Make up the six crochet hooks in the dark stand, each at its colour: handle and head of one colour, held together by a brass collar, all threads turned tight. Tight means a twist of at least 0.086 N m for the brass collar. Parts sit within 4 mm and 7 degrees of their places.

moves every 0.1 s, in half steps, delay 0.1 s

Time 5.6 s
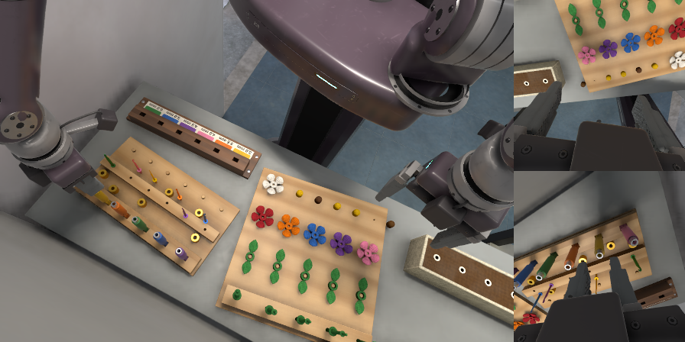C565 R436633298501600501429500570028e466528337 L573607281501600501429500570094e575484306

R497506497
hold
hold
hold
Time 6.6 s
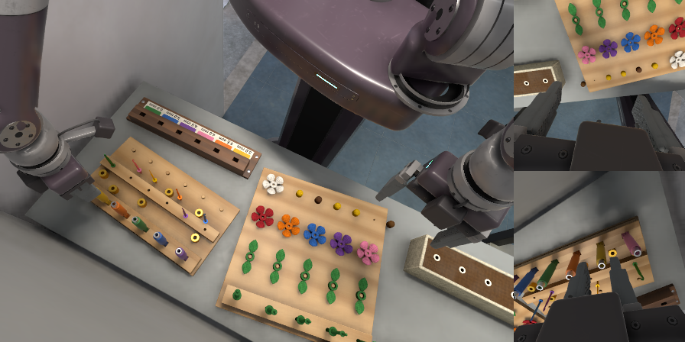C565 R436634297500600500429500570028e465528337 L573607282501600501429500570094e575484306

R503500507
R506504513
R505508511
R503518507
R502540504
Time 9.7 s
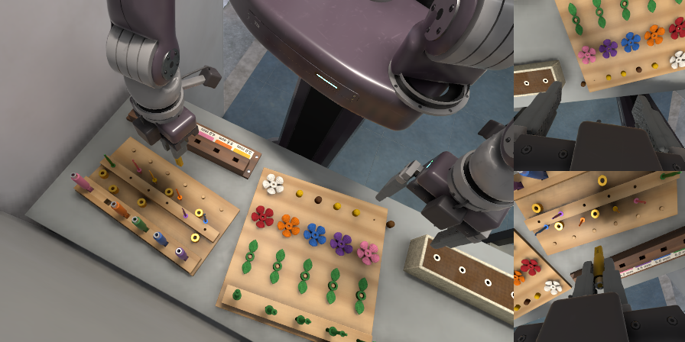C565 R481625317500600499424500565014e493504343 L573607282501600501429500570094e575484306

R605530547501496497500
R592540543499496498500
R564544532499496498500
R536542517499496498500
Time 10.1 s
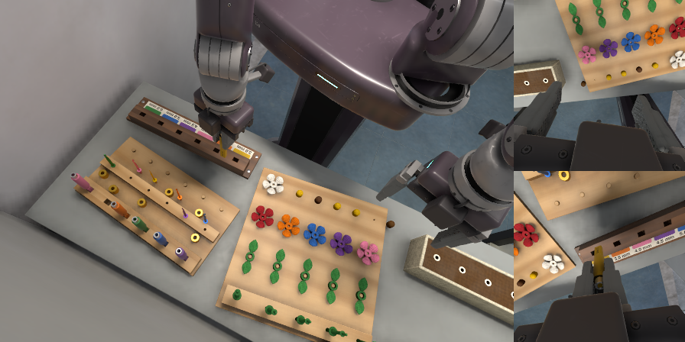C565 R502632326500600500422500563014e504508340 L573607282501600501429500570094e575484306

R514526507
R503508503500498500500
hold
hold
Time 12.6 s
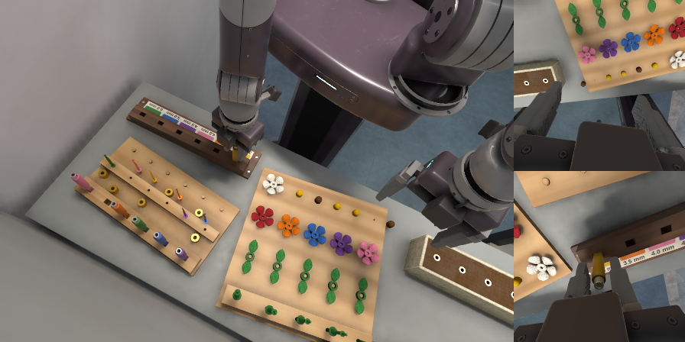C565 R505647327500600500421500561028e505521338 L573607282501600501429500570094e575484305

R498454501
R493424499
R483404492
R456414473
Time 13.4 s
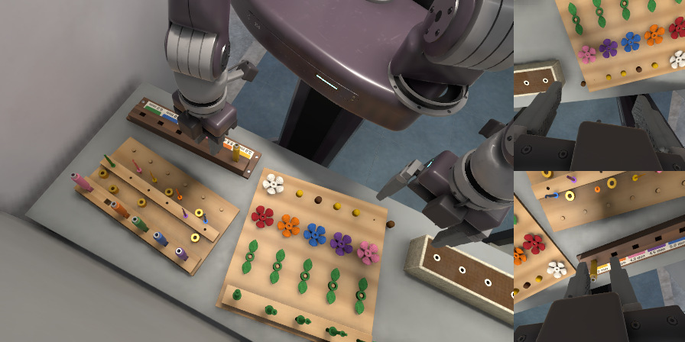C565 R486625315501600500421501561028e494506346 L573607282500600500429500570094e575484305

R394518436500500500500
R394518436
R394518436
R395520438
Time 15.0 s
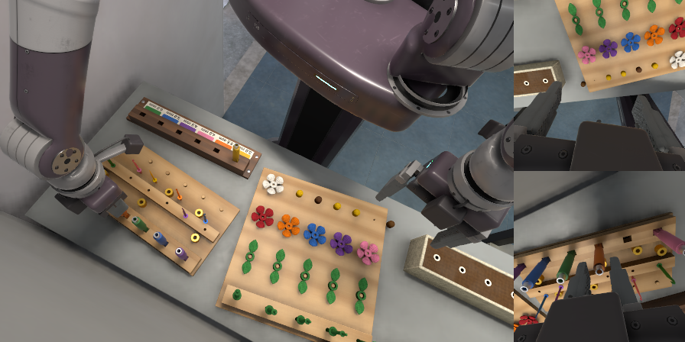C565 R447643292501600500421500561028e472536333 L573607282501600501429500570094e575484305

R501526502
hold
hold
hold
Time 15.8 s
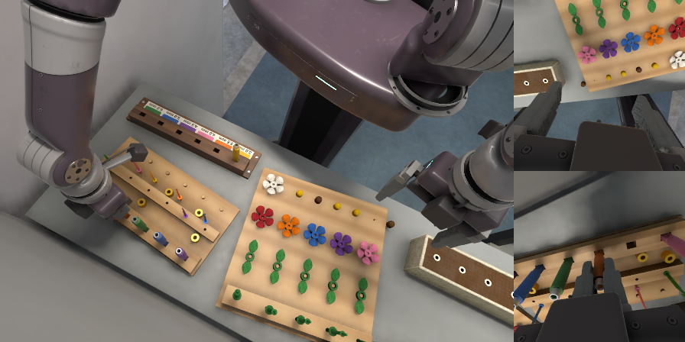C565 R447647292500600500421500561015e471539332 L573607282501600501429500570094e575484305

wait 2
R501474502
R502446504
R509414511500498500500
R524400525500496500500
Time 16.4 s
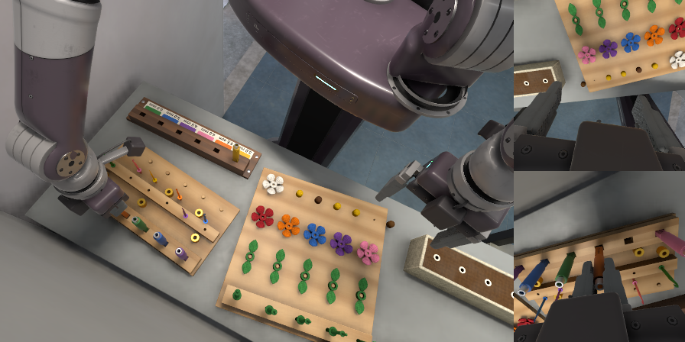C565 R448637292500600500421500561015e473530335 L573607281501600501429500570094e575484305

R554418549500494500500
R581454572502494499500
R596490587502494499500
R598512593502494499500
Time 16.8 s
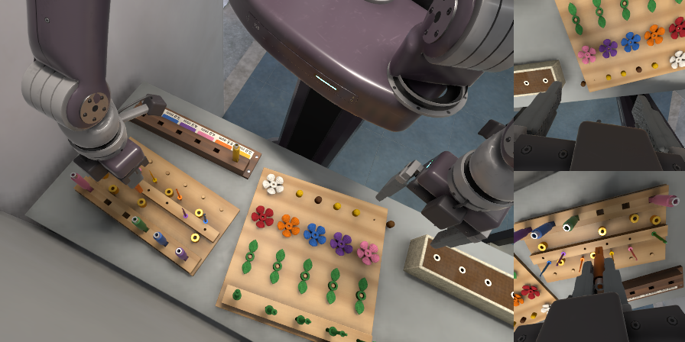C565 R462626305499600499418500558015e482513342 L573607282501600501429500570094e575484305

R598522593501494497500
R599524590501494497500
R598526591502494499500
R591528585502494499500
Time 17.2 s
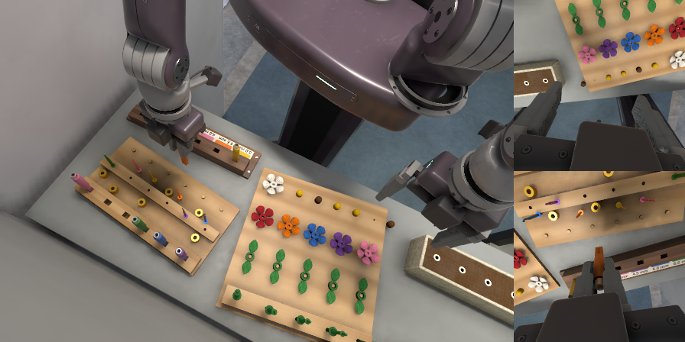C565 R482631323499600499416500554015e491509346 L573607282501600501429500570094e575484305

R570532566501494497500
R544532542501494497500
R520522522
hold
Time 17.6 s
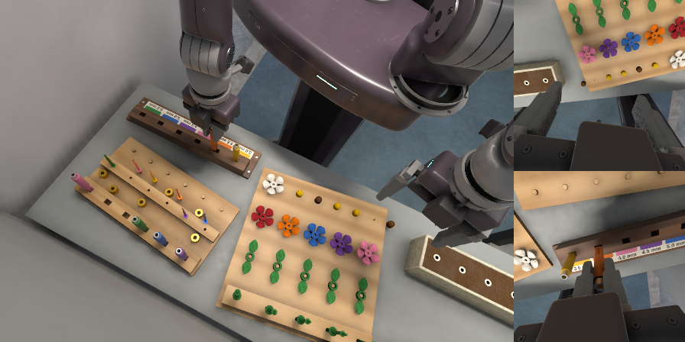C565 R493638333500600500414500551015e496512345 L573607282501600501429500570094e575484305

R502500504
hold
R501500502
R500506500500492500500
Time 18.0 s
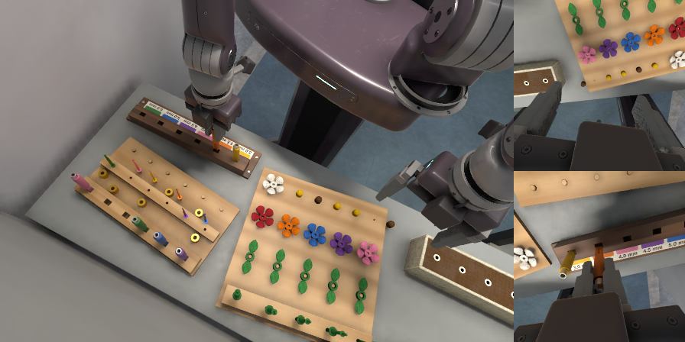C565 R493638333500600500414500551015e496512345 L573607282501600501429500570094e575484305

R498514501500484500500e500516500 Le499500498
R499518503500486500500e501516502
R499516503e502518504 Le499502503
R501520502e501522502 Le500500500
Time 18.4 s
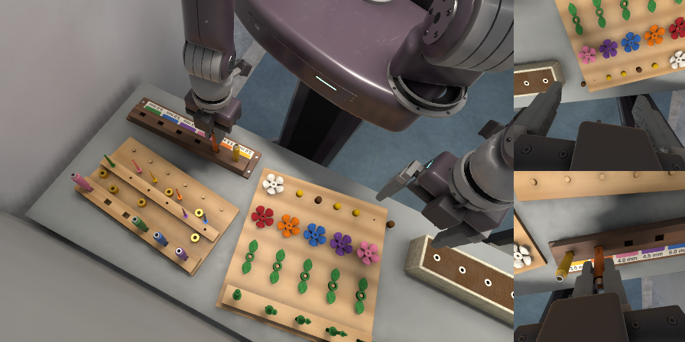C565 R493641333500600500410500544015e496516345 L573607282501600501429500570094e575484305

R501526502e500528500 Le498498496
R501526502e500526500 Le498500494
R500518500e501520502 Le498500494
R498510501e502512504 Le498500494
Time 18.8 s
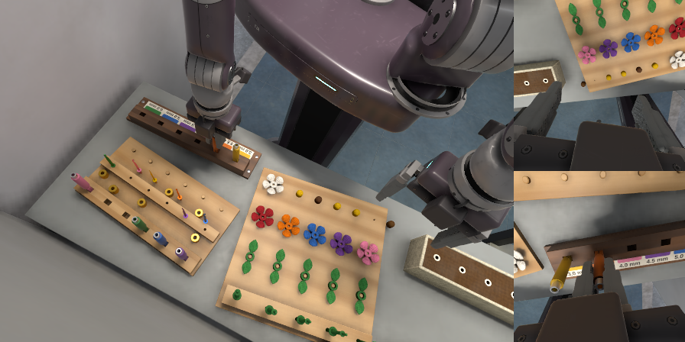C565 R493646332500600500410500544015e496521345 L573607282501600501429500570094e575484304

R499506503
R501504502498500501500
hold
hold
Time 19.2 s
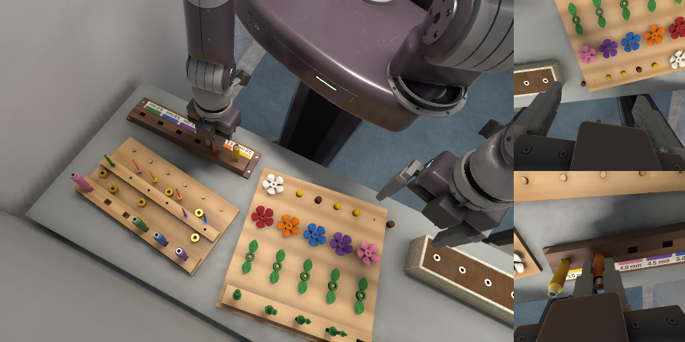C565 R493647333500600500410500544015e496522345 L573607282501600501429500570094e575484304

hold
R499502503500500500513
hold
hold
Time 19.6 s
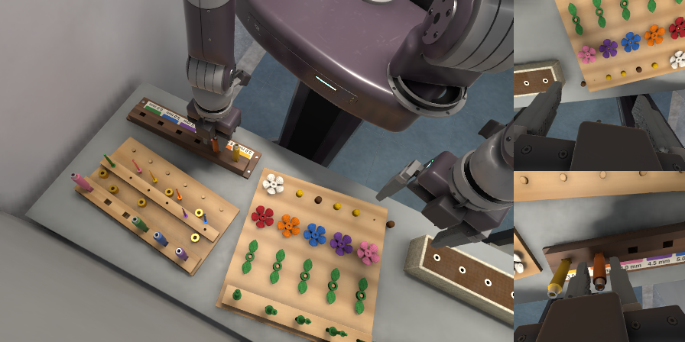C565 R493647333500600500410500544028e496522345 L573607282501600501429500570094e575484304

R500498500
R501484502
R501462502
R498430501
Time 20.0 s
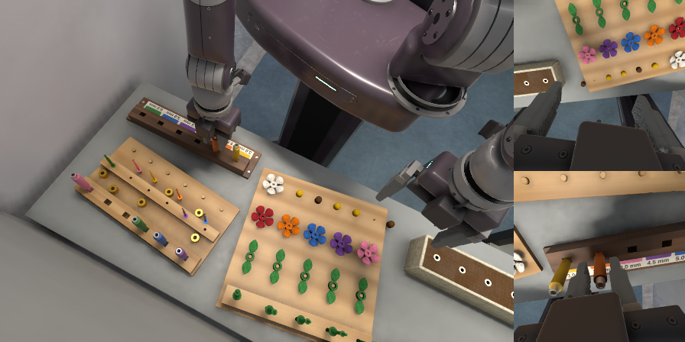C565 R493642332500600500410500544028e497519347 L573607282501600501429500570094e575484304

R497398499e506458524 Le501504508
R472398490
R431424477
R397462462
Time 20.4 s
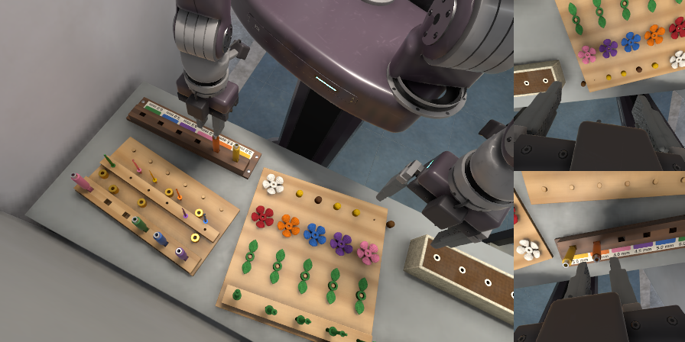C565 R487625330500600499410500544028e495504355 L574607282500600501429500570094e575484305

R380494453
R374512450
R372518450
R373520452
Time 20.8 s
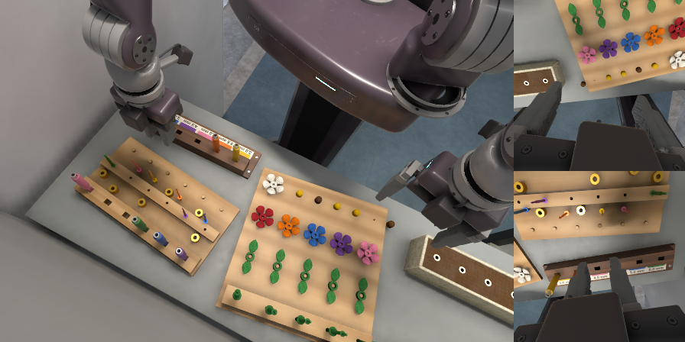C565 R461626320501600500410501544028e481510351 L573607281501600501429500570094e575484305

R374518454
R376518455
R378520454
R397526462
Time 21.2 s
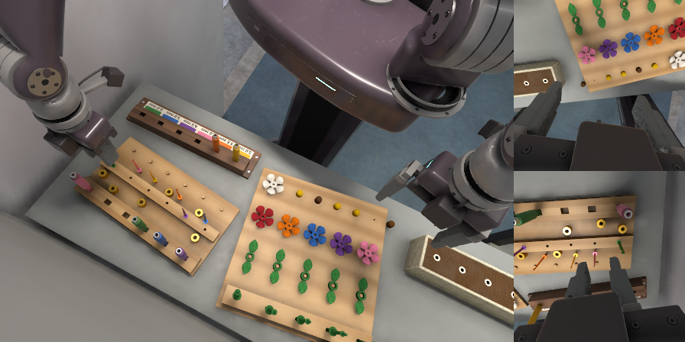C565 R436630310501600501410500544028e467523346 L573607282501600500429500570094e575484305

R425532473
R460526487
R485512496
R498502501498500501500
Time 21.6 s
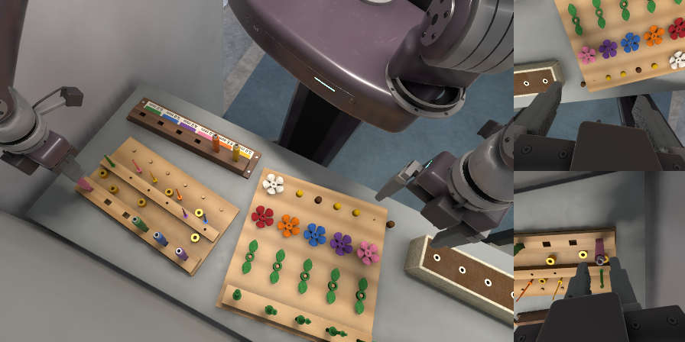C565 R425635306500600500410500544028e461532344 L573607282501600501429500570094e575484305

hold
R498500501
R498500501
R500504500
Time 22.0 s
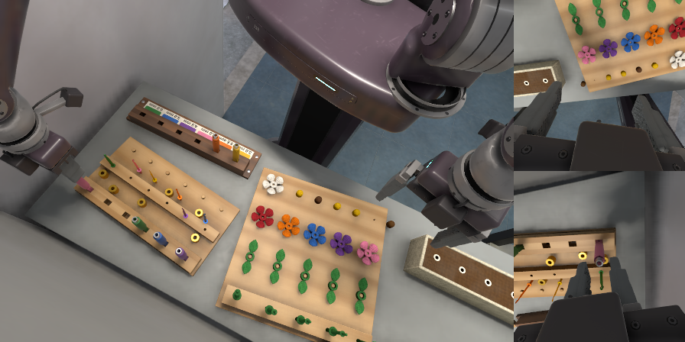C565 R425635306500600500410500544028e461533344 L573607282501600501429500570094e575484305

R501512502
R501530502
R501552502
R501554502
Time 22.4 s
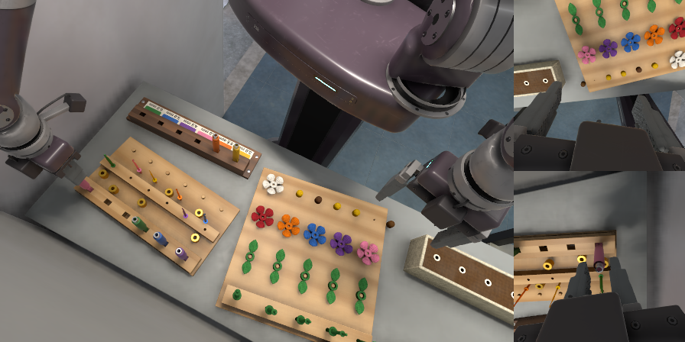C565 R425642306500600500410500544028e460538343 L573607282501600501429500570094e575484305

R501536502
R501516502
hold
hold
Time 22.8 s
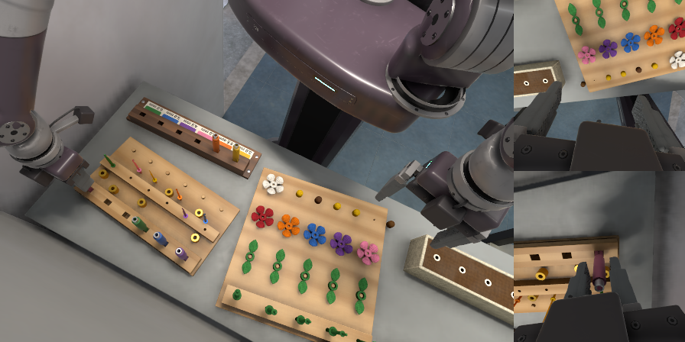C565 R425647306500600500410500544028e459542342 L573607282501600501429500570094e575484305

R501496502500500500472
hold
hold
hold
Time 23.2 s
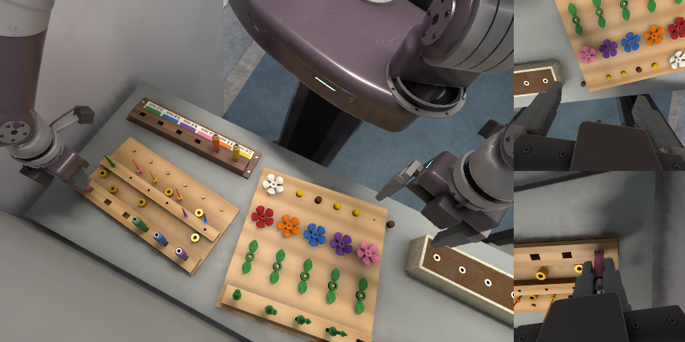C565 R425647306500600500410500544015e459541342 L573607282501600501429500570094e575484305

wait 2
R501478502
R503452501
R509422505500498500500
R521404513500496500500
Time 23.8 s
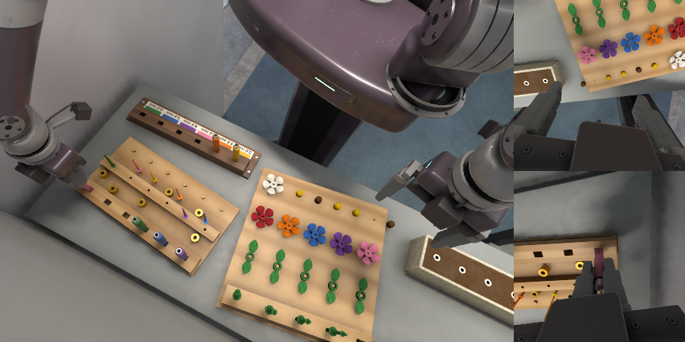C565 R425640306500600500410500544015e461534344 L573607282501600501429500570094e575484305

R548408530500496500500
R574426545502496499500
R593458556502494499500
R602488561501494497500
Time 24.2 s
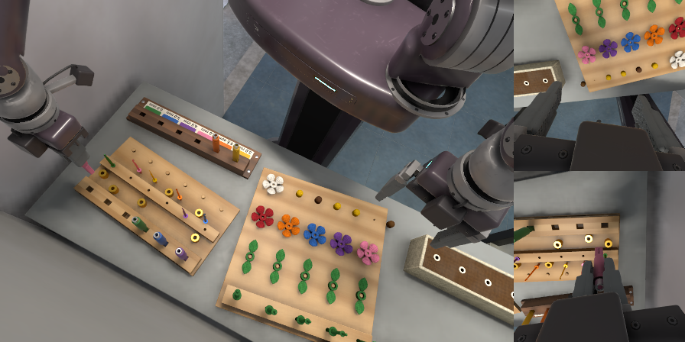C565 R436624312499600499409499541015e470515350 L573607282501600501429500570094e575484305

R605514562501496497500
R606526564501496497500
R606530564501494497500
R605532562
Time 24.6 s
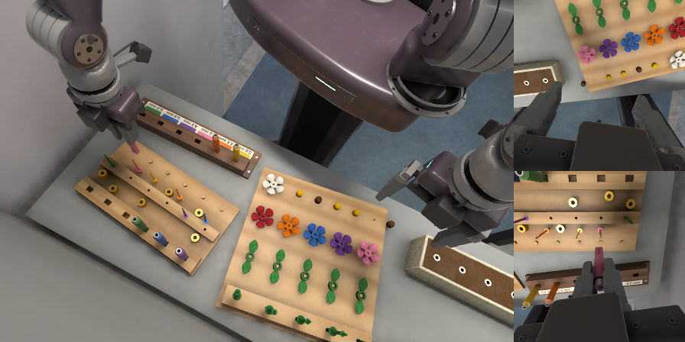C565 R458627325499600499407500538015e480510354 L573607282501600501429500570094e575484305

R602534561502496499500
R593534556502494499500
R568534543499494498500
R542534528499496498500
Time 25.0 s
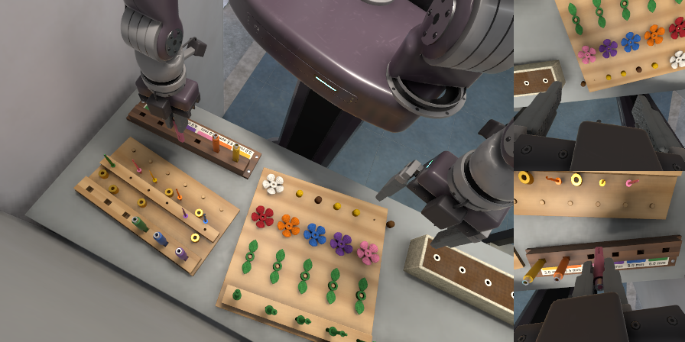C565 R477634336499600500406499534015e487511353 L573607282501600501429500570094e575484305

R520522516
R506508504
hold
hold
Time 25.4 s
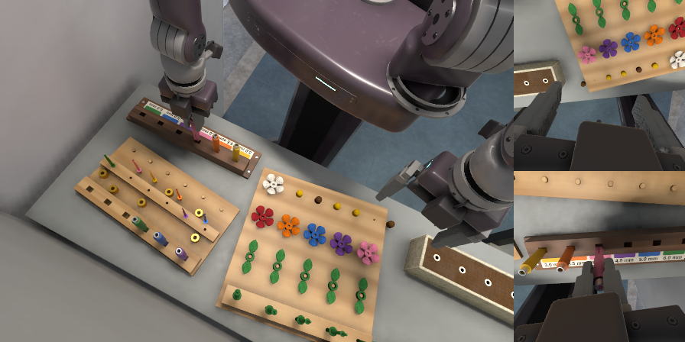C565 R481638338500600500406500533015e488513351 L573607282501600501429500570094e575484305

R500506504500498500500
R500514504500496500500
R499516503
R501516502
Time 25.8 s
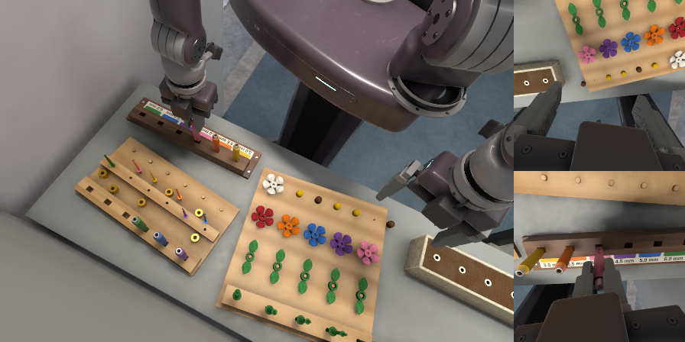C565 R481640338500600500405500531015e487515350 L573607282501600501429500570094e575484305

R501522502e501522502 Le499500498
R501528502e504530505 Le498500496
R501524502e501524502
R501516502e500518500 Le500500500
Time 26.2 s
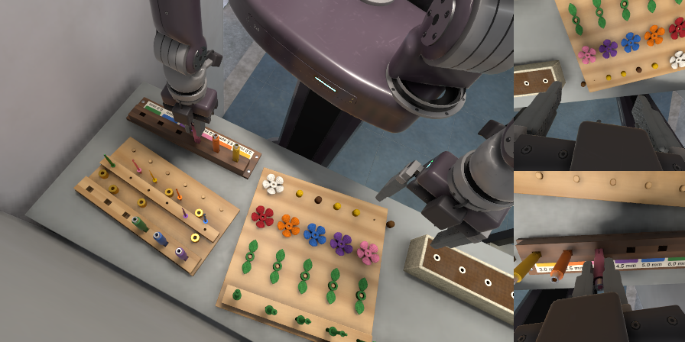C565 R481645338500600500405500531015e487520350 L573607282501600501429500570094e575484305

R501510502e500512500
R500506500e499508498
R501504502e499504498
Re499502498
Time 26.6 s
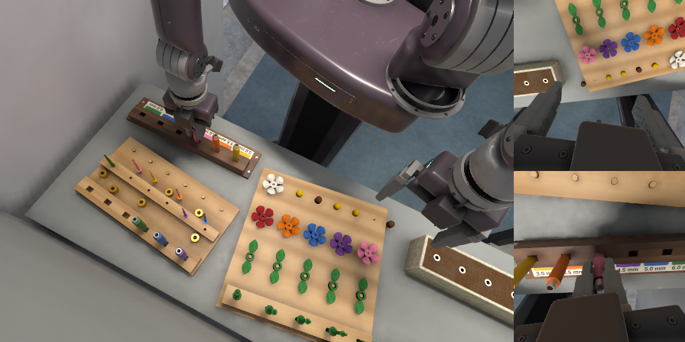C565 R481647338500600500405500531015e487522350 L573607282501600501429500570094e575484305

hold
hold
R499500503500500500513
hold
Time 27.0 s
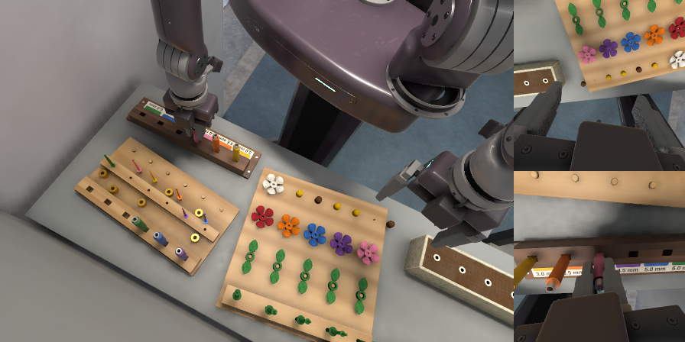C565 R481647338500600500405500531015e487522350 L573607282501600501429500570094e575484305

hold
R501500502
R501496502
R501478502
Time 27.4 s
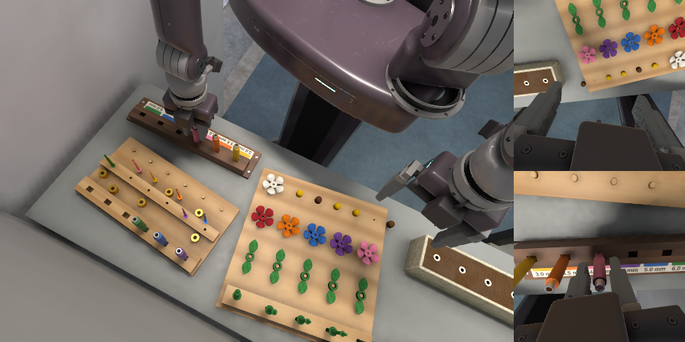C565 R481648338500600500405500531028e487522350 L573607282501600501429500570094e575484305

R500452500
R499422494
R499402483
R500412448500502500500
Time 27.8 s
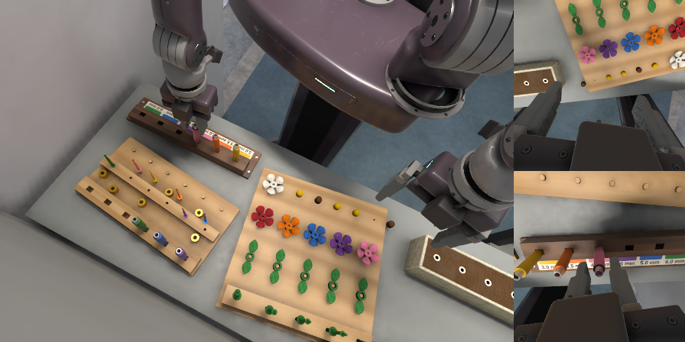C565 R481636337500600500405500531028e491510357 L573607282501600501429500570094e575484305

R499438411
R497472386502502499500
R497498375502502499500
R497512375500504500500
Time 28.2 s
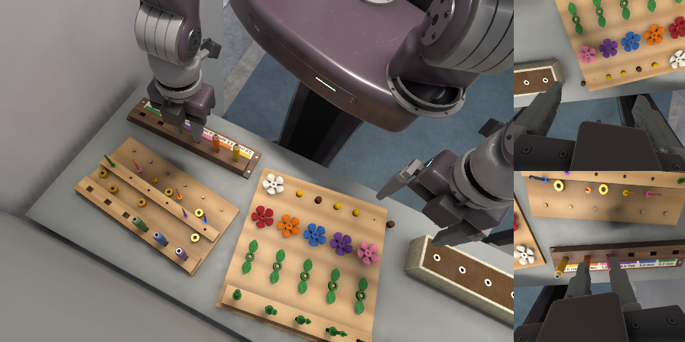C565 R481625319500600500406500533028e493509350 L573607282501600500429500570094e575484305

R497516377
R497518377497502499500
R497520377497502499500
R497520382
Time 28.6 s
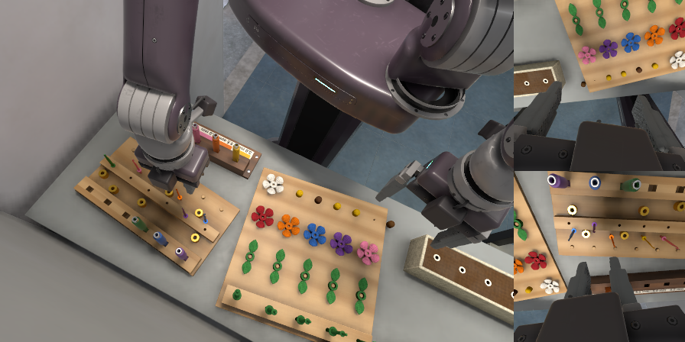C565 R480628293500600501406500535028e493522335 L573607282501600500429500570094e575484305

R498522388496502502500
R499526416
R500530448497502499500
R499520478497502499500
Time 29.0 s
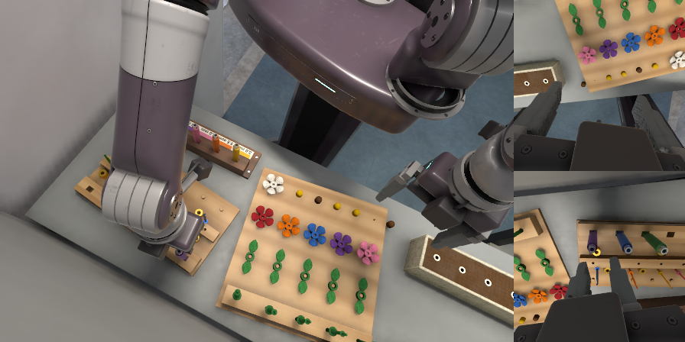C565 R480633272500600501407499536028e493536325 L573607281501600501429500570094e575484305

hold
hold
hold
R501508502
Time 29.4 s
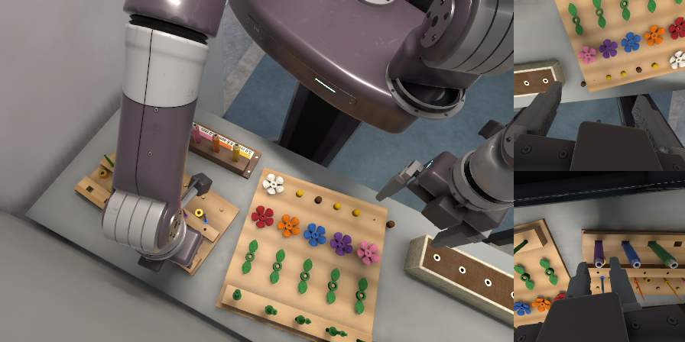C565 R480635270500600500407500536028e493538325 L573607282501600501429500570094e575484305

R501520502
R501542502
R501556502
R502546504
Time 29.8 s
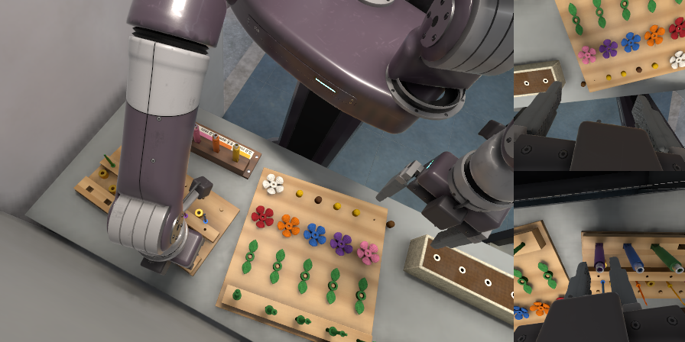C565 R480642270500600500407500536028e493544324 L573607281501600501429500570094e575484305

R499524503
hold
hold
hold
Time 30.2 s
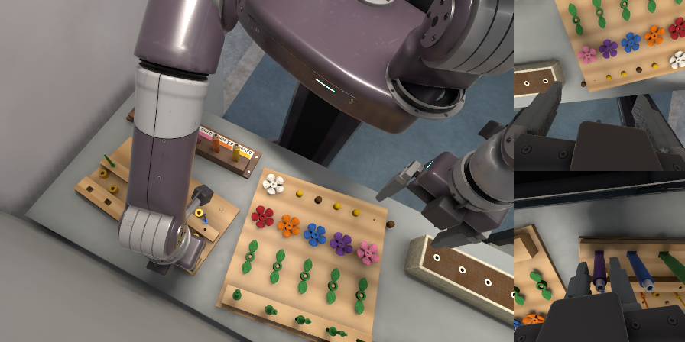C565 R480647270500600500407500536028e492546323 L573607281501600501429500570094e575484305

R502498504500500500472
hold
hold
hold
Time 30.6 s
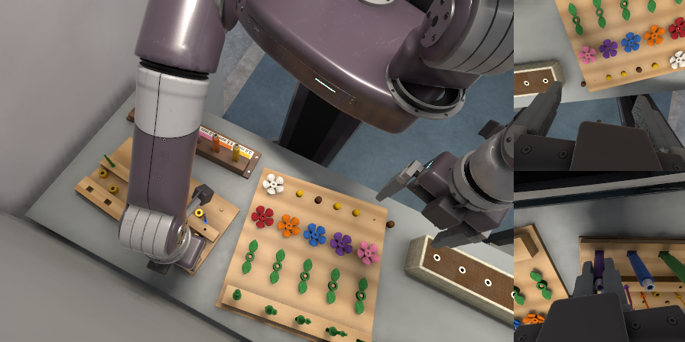C565 R480647270500600500407500536014e492546323 L573607281501600501429500570094e575484305

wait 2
R499478503
R499452503
R498422510500498500500
R497404523500496500500
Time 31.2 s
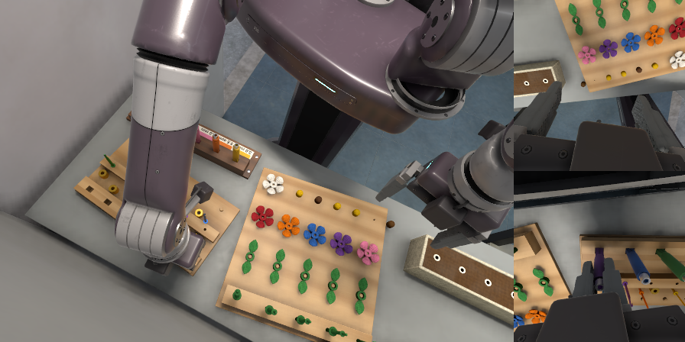C565 R480640270500600500407500536014e493539325 L573607281501600501429500570094e575484305

R493404551500496500500
R491420580502496499500
R486450604502496499500
R483476618502496499500
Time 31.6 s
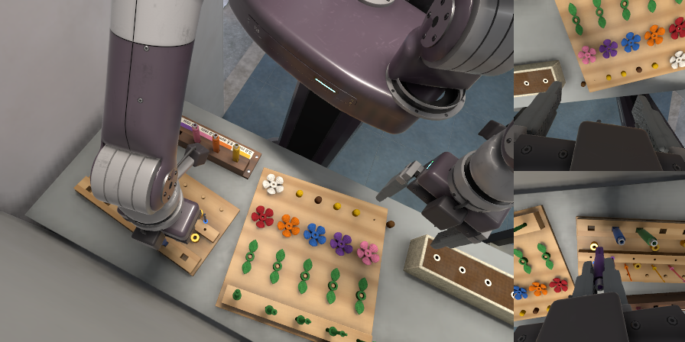C565 R479623282500600499406500533014e492519336 L573607282501600501429500570094e575484305

R483500623503496501500
R484512624503496501500
R484520624502496499500
R484522624502496499500
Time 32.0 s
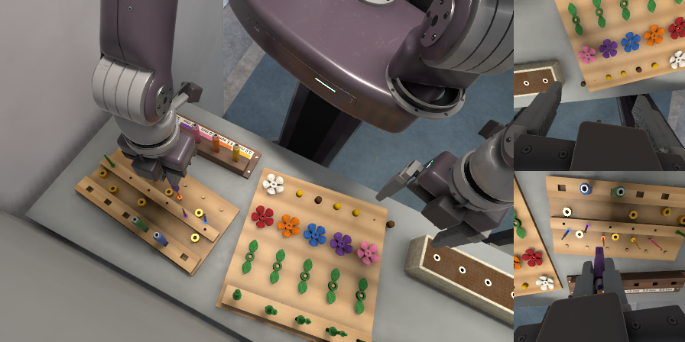C565 R475623306500600499405500531014e490511348 L573607282501600501429500570094e575484305

R483524623502496499500
R483526623503496501500
R484532616503496501500e479504544 Le499500498
R488540603503496501500
